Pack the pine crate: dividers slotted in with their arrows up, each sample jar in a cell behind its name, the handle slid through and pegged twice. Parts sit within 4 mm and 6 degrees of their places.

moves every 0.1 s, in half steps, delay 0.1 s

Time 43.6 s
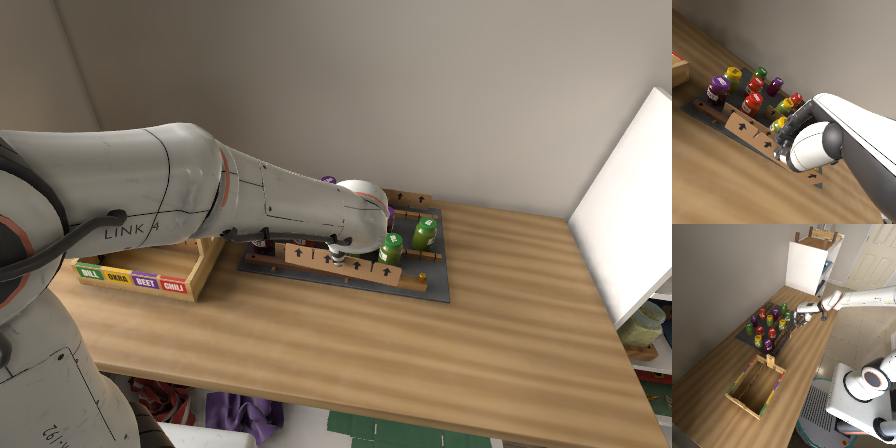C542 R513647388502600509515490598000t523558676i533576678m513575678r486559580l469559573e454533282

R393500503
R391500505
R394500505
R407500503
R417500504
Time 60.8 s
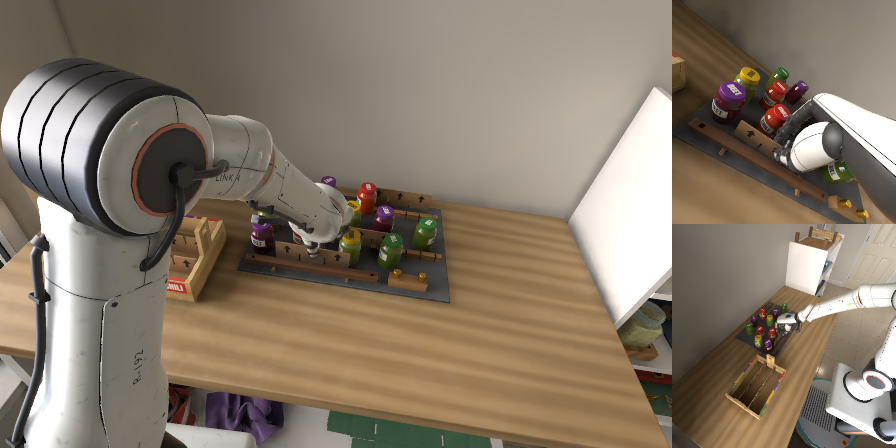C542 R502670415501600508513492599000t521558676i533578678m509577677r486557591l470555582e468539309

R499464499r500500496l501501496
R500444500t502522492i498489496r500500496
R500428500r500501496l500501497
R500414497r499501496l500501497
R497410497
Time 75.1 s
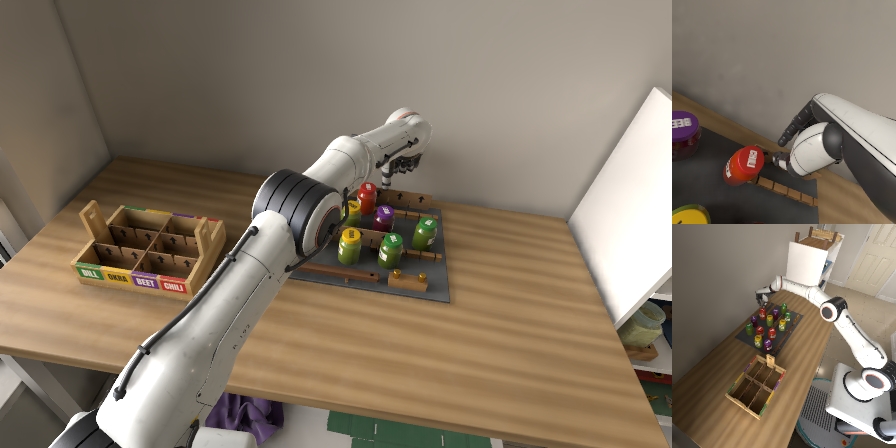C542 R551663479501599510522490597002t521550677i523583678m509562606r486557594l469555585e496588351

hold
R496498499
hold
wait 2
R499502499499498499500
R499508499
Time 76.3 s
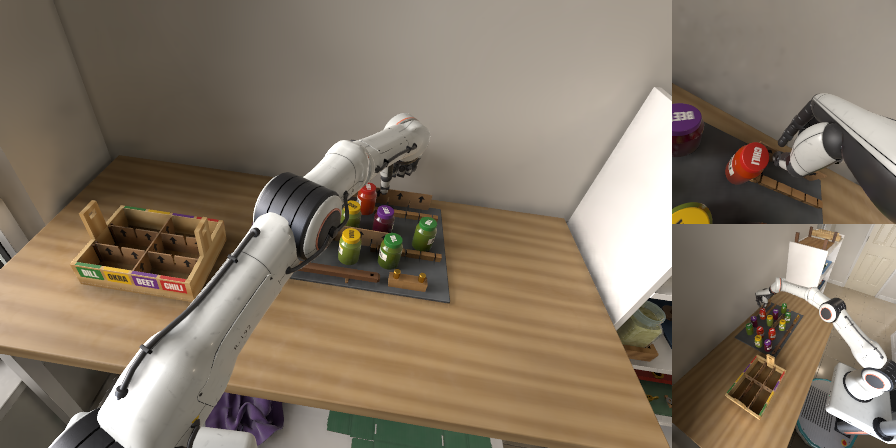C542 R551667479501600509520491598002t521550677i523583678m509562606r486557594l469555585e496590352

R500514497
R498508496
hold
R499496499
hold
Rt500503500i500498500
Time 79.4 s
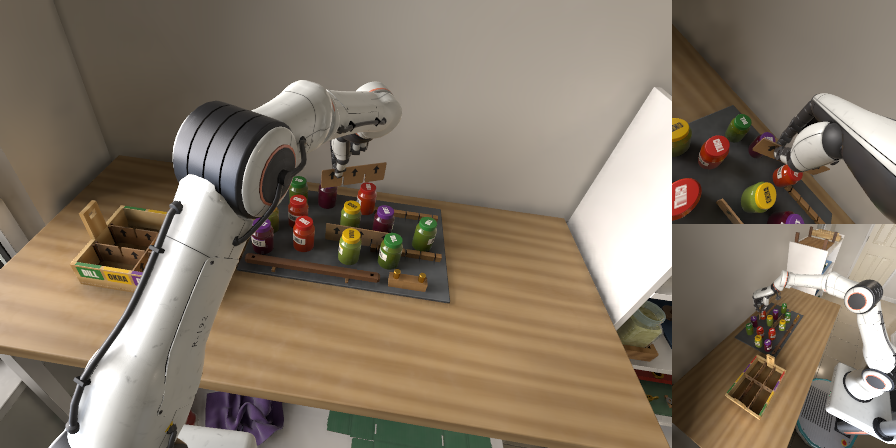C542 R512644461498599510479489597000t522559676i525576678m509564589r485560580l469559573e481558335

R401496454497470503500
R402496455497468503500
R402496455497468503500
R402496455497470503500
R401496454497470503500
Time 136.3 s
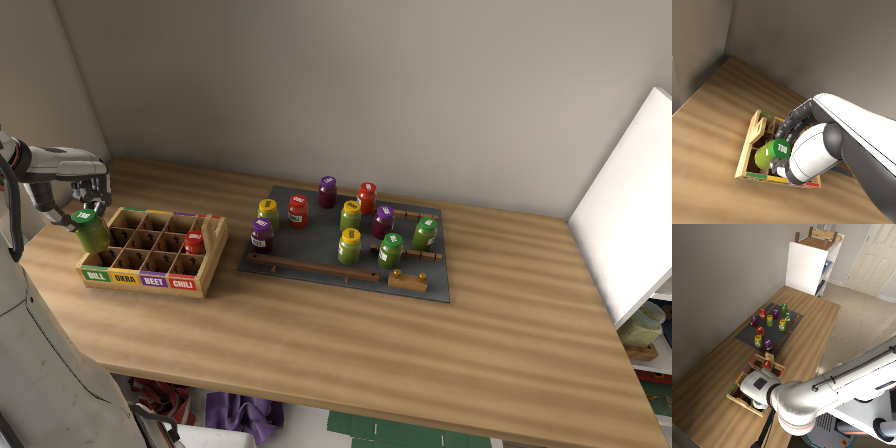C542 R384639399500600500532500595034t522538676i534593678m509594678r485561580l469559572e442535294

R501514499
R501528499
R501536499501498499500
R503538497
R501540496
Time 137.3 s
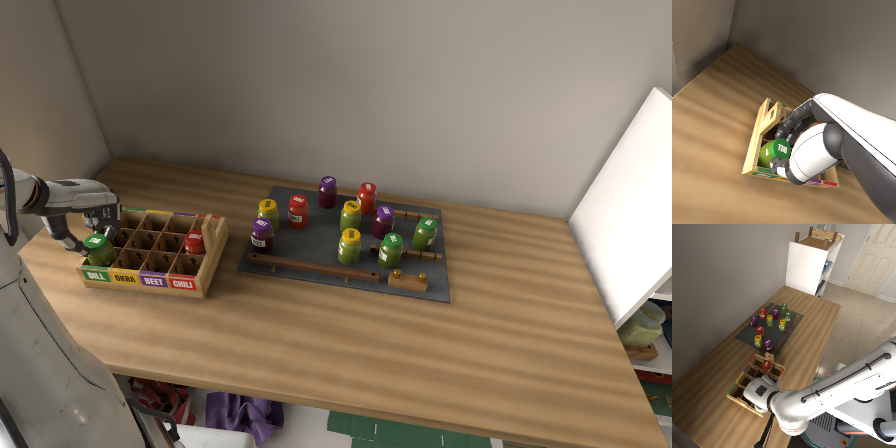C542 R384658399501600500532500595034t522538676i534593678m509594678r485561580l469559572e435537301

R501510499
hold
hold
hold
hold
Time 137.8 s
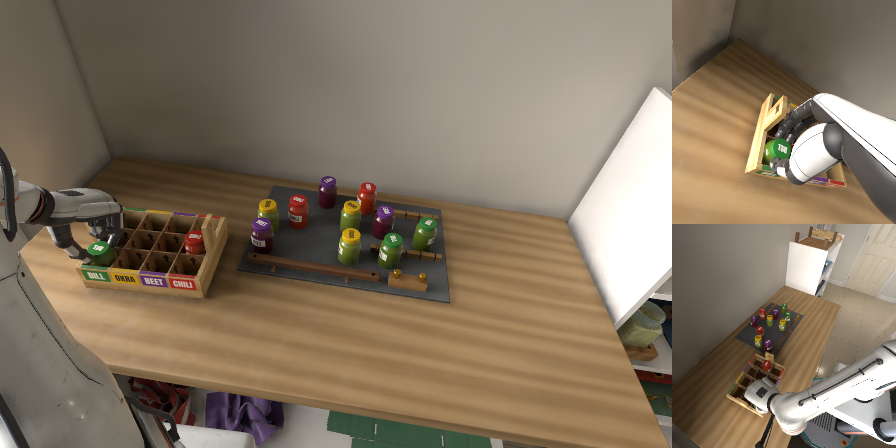C542 R384662399501600500532500595034t522538676i534593678m509594678r485561580l469559572e434538302

R504496498t504527492m499485494
hold
hold
hold
R503498500t501514497i499493498m500493497
Rt499500500i500499500m501500500
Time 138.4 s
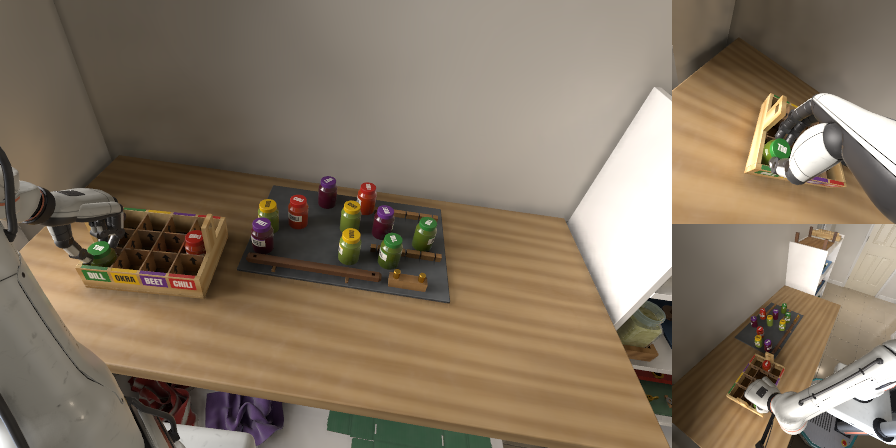C542 R384662399501600500532500595034t523538676i534593678m509593678r485561580l469559572e434538302

Rt500499500i500501500m500501500
Rt500499500i500502500m500502500
Rt500499500i500502500m500502500
Rt500498500i500502500m500503500
Rt499492500i500509500m500509500r500500504l501497503
Rt499490500i500511500m500510500r500499506l501496505
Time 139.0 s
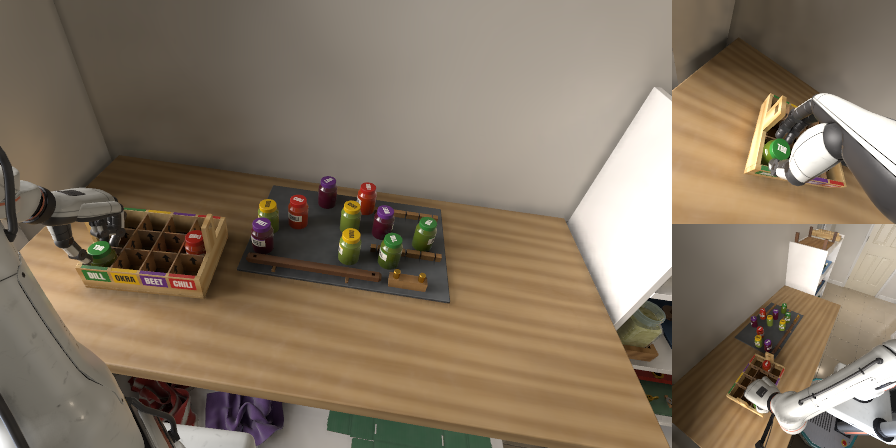C542 R384662399501600500532500595042t523534677i534597678m509598678r485561580l469559572e434538302

Rt499493500m500508500r501495507l501498508
Ri499503500r500498507l501499506
Rr500501505l501500505
Rr500501505
R501488499l500500503
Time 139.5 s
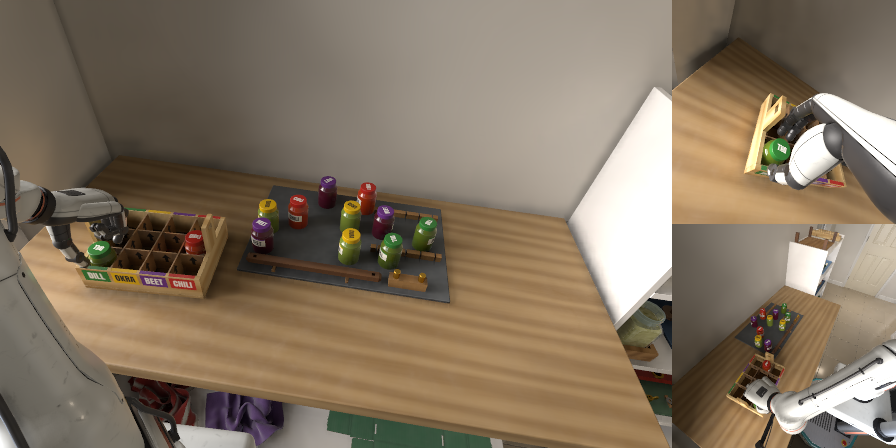C542 R384662399501600500532500595060t522525677i533607678m509607678r486558590l470556582e434538302

R501468499
R507444498r500499501
R517428499500502500500
R540428504500504500500
R570444508499506499500
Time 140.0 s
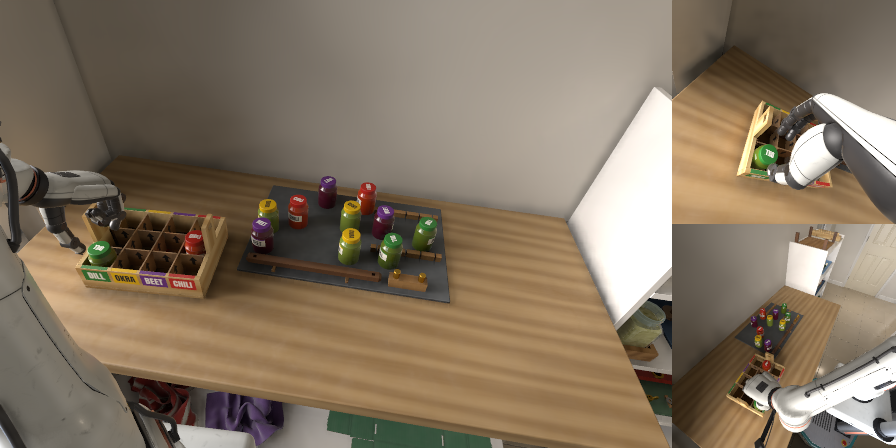C542 R387649399500600501533499595061t522525677i533607678m509607678r486557593l469556585e439536298

R592466513499506499500
R604482515500508500500
R608492514500510500500
R609494512501510499500
R608494514501508499500
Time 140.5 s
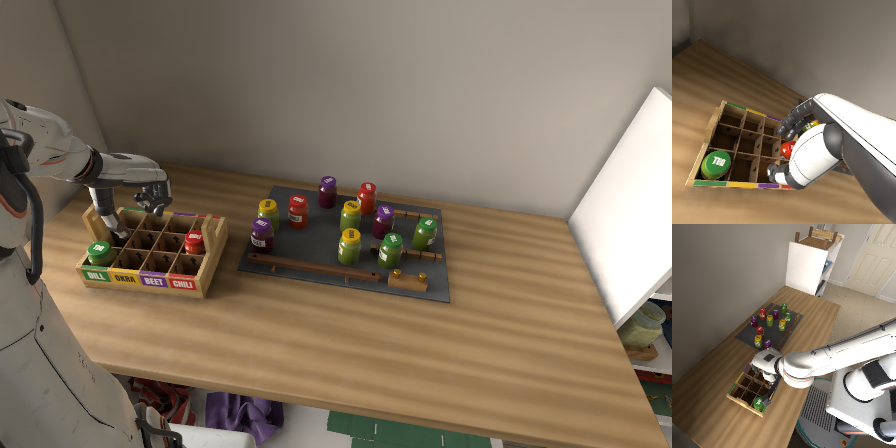C542 R412643404500600500539500592061t522525677i533607678m509607678r486557594l469556585e448534290

R607494515501508499500
R608496514501510499500
R608496514501510499500
R608494514500508497500
R608494514500508497500
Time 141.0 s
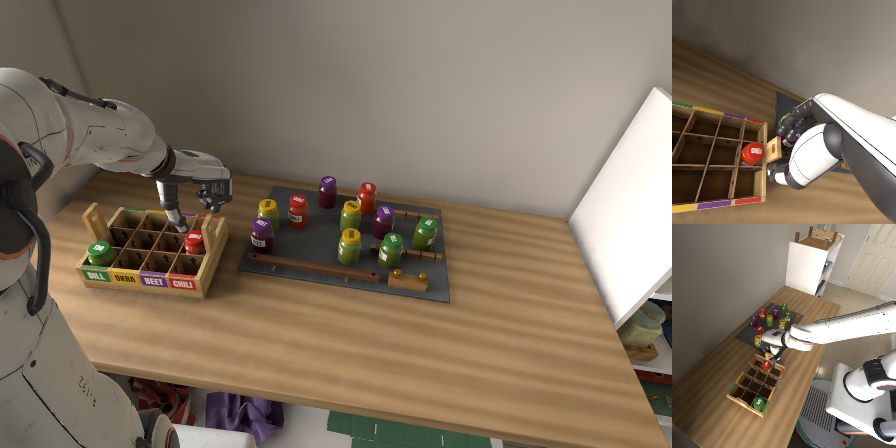C542 R441641408499600500546500589061t522525677i533607678m509607678r486557594l469556585e452534285

R608494514501510499500
R608494514501510499500
R607494515501510499500
R608496516503510497500
R607496515501508496500
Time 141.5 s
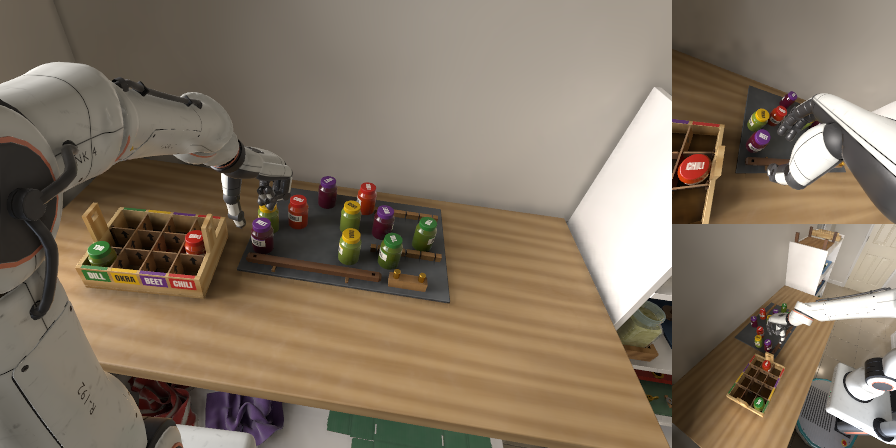C542 R471640413498600500553501585061t522525677i533607678m509607678r486557594l469556585e453534287

R606494512500508497500
R608496514501510499500
R607502515501510499500
R605516514500508497500
R601532512
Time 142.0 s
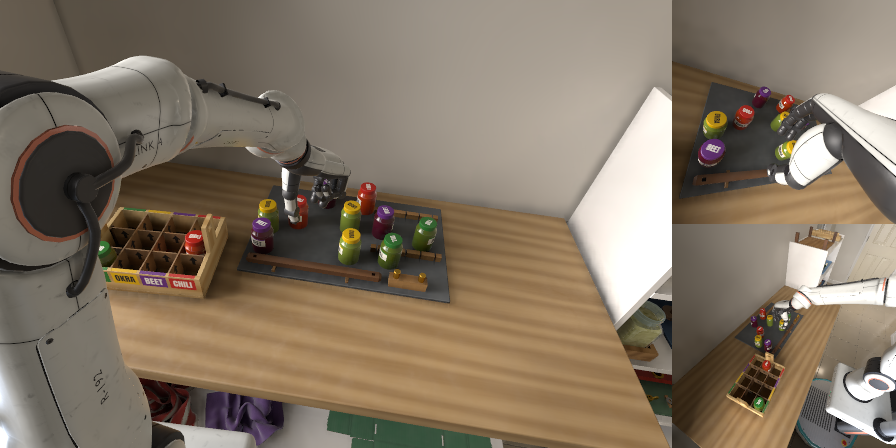C542 R500640418498600500560501580061t522525677i533607678m509607678r486557594l469556585e457535296

R592548513503504497500
R581558510
R564556508
R547546506
R527528503
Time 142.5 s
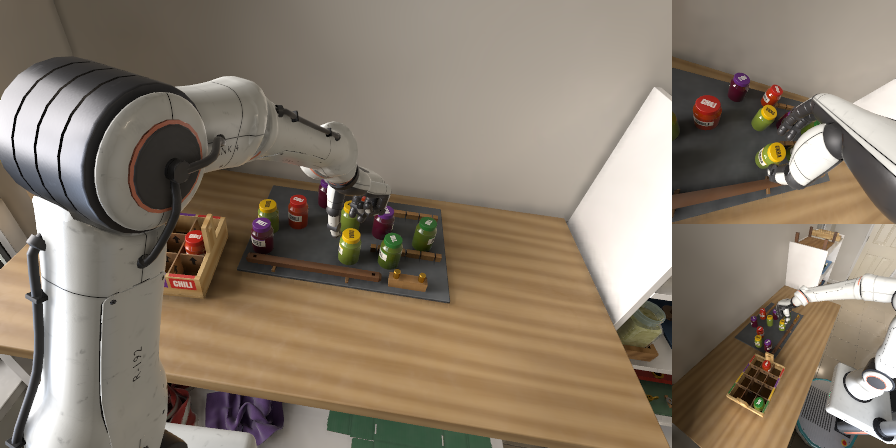C542 R521654421498600500561501579061t522525677i533607678m509607678r486557594l469556585e466539309

R510510501
R503500500
hold
hold
hold
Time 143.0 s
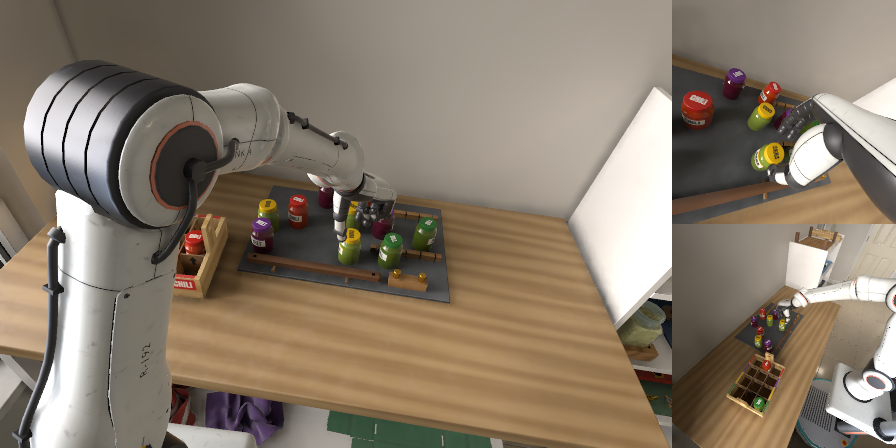C542 R524656422499600501561500579061t522525677i533607678m509607678r486557594l469556585e468540312

hold
R497498497
hold
R497498497
hold
hold
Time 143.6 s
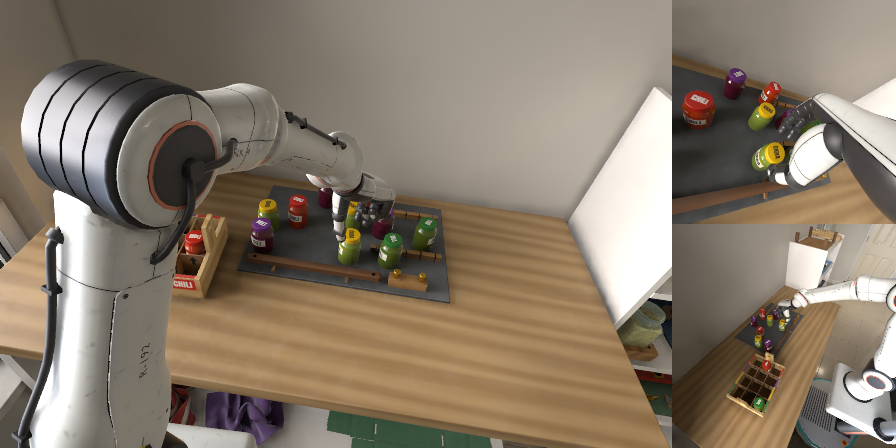C542 R523656422500600501561500579061t522525677i533607678m509607678r486557594l469556585e468540312

R499510499t499503500i500497500m500497500
R499522499t499505500i500494500m500494500
R499528499t500505500
R500524497t500505500i500494500m500494500
R500512497t500504500i500494500m500494500
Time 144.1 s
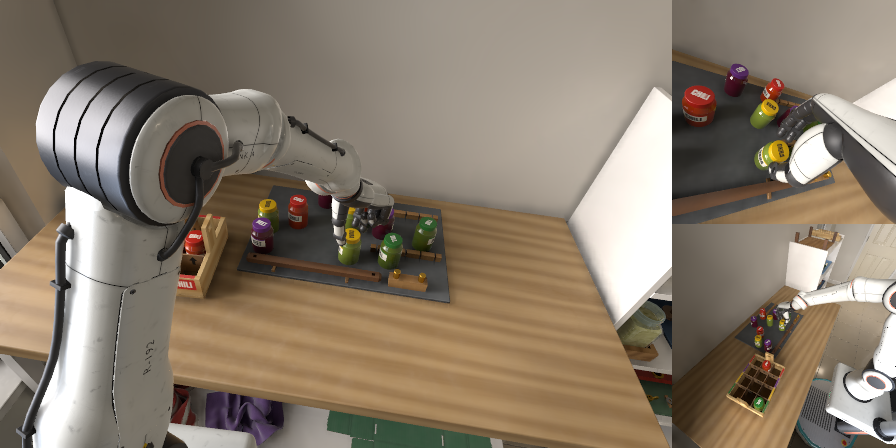C542 R523661422500600500561500579050t521530677i533601678m509602678r486557594l469556585e469541313

R500502497t500504500i500494500m500494500
Rt500504500i500494500m500494500
Rt500505500i500494500m500494500
Rt500501500i500494500m500500499
Rt500506499i500497499m500497499
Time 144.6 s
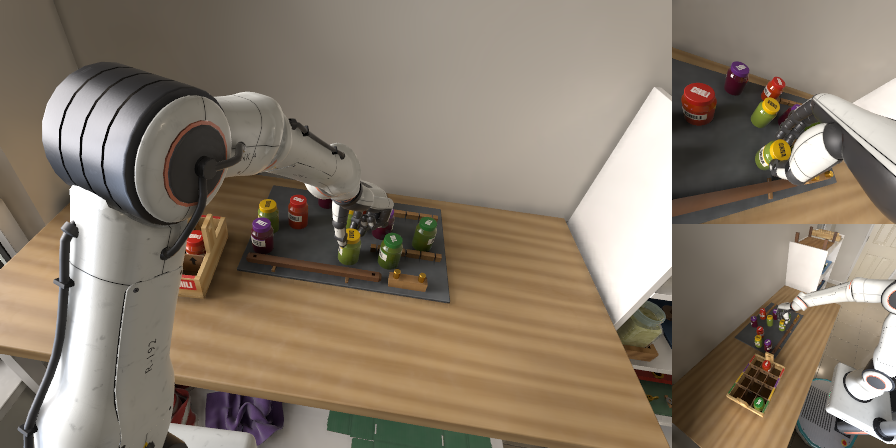C542 R523662422500600501561500579037t521534677i534592679m509594679r486557594l469556585e469542314

Rt501517496i499494498m500492497r500501496l501500497
Rt502521495i499492497m500490497r500500496l501501496
Rr500500496
R499496499t502520495i499490497m499490497r500500496l501501496
R499484499r500500496
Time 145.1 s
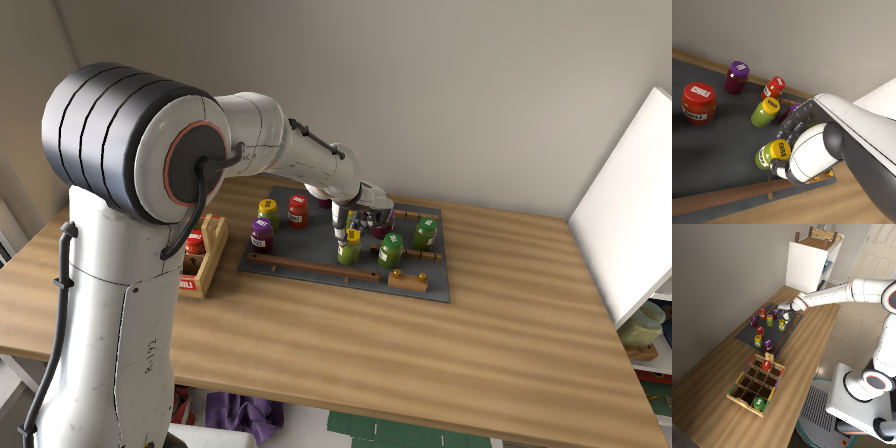C542 R523662422500600501561500579035t522536677i534592678m509593678r486557589l470556581e469542314

R500468497r500501496l501501497
R495448487t502523494i498489497m500488496r500501496l500501497
R489438476t502526493i498487496m500487495r500501496l500501497
R482428464t502528492i497486496m500486495r499501496l500501497
R477422457l500501497
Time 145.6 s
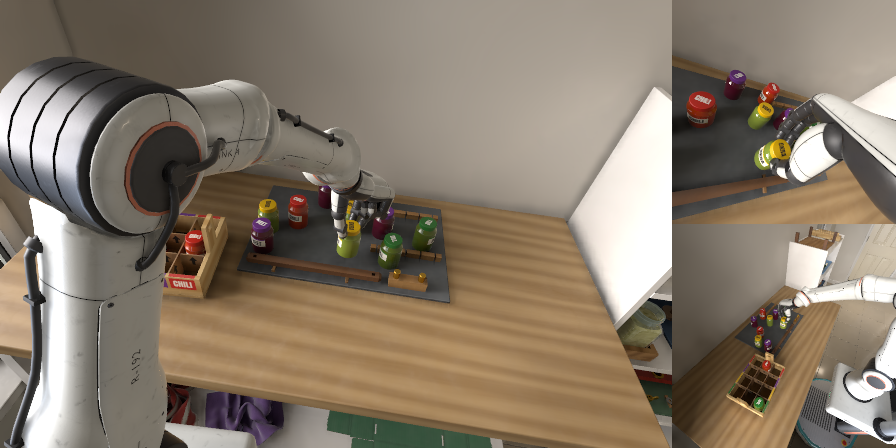C542 R522651418500600501561499579034t522537676i534591678m509593678r486558583l470558575e466539308

R463426454r499502498
R451434456t503528492
R428450460
R408466466497498500500
R399484471
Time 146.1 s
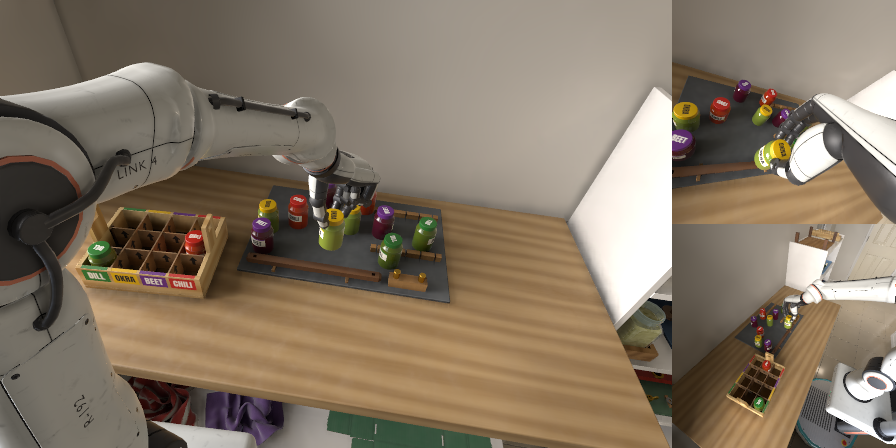C542 R508635407500600502561498579034t521537676i533591678m509593678r486560580l469559573e456534289

R396494476497496503500
R392498478
R390500479
R390500479497498503500
R392500478497496503500
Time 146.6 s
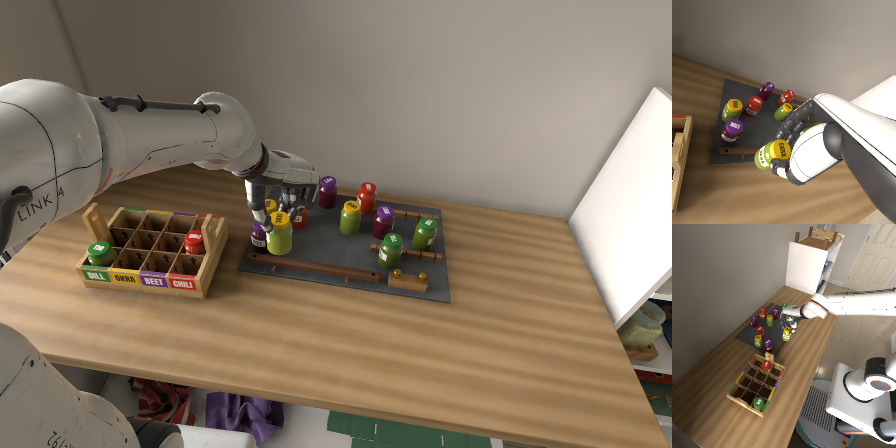C542 R480634400501600501560499580034t521537676i533591678m509593678r486560580l469559573e452534274

R392498478
R392498478
R392498481499496504500
R392500481
R393500479
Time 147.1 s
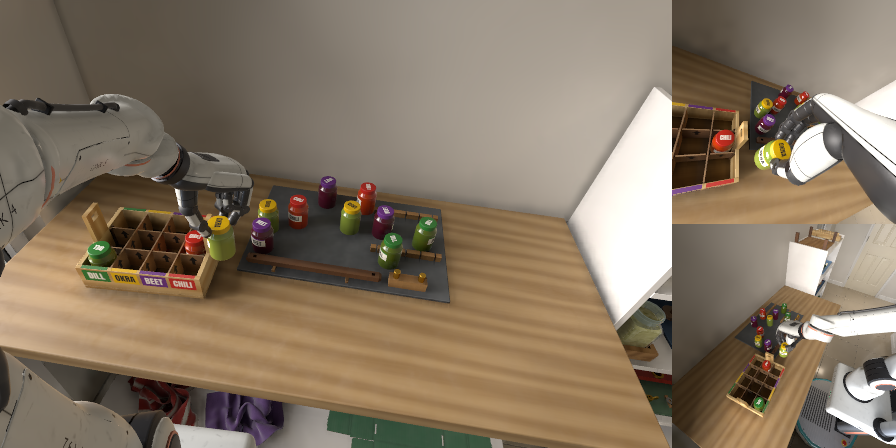C542 R450633394501600501558499581034t521537676i533591678m509593678r486560580l469559573e455534268

R392500478497496503500
R392500478
R392500481
R391502488497496503500
R394506499
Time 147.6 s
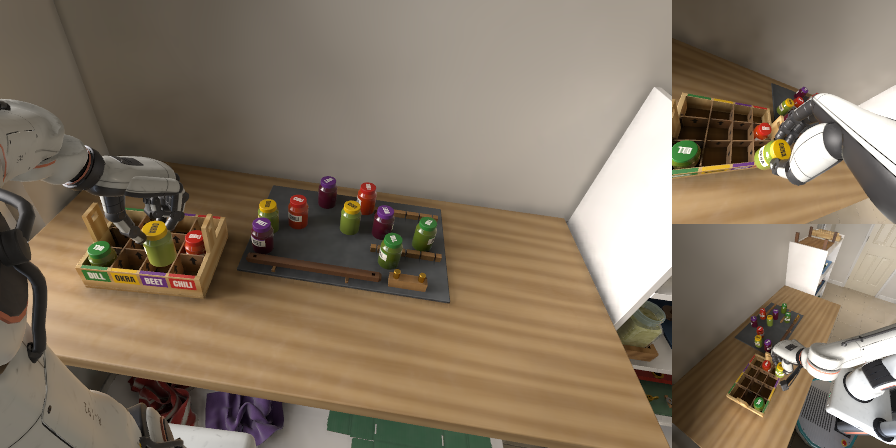C542 R421634388501600501557499582034t521537676i533591678m509593678r486560580l469559573e457534273

R404512523
R424520546
R451520552
R473514543
R491506524
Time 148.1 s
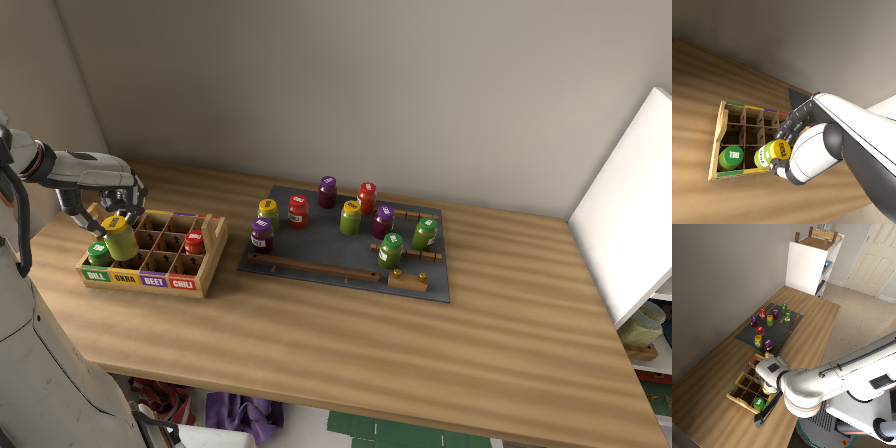C542 R401638396501600499556500583034t521537676i533591678m509593678r486560580l469559573e446534290

hold
hold
hold
hold
hold
R504498498
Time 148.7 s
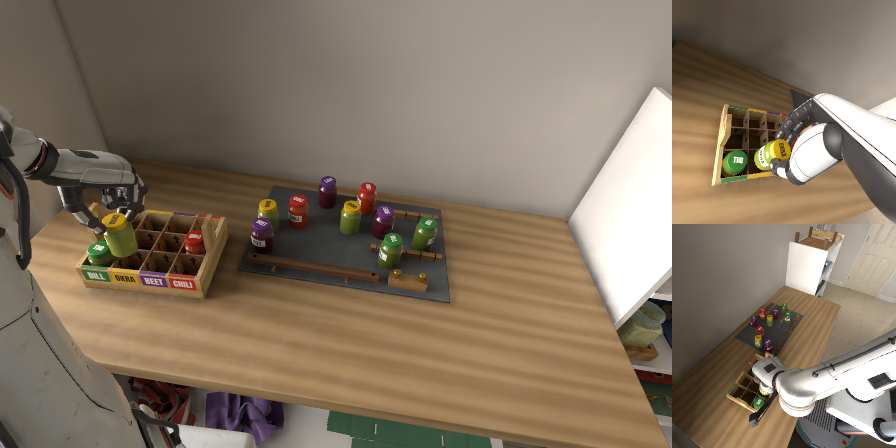C542 R400639398500600500556500583034t521537676i533591678m509593678r486560580l469559573e444535292

hold
hold
hold
R501512499501500499500
R500528500500500497500
R500538500498500496500
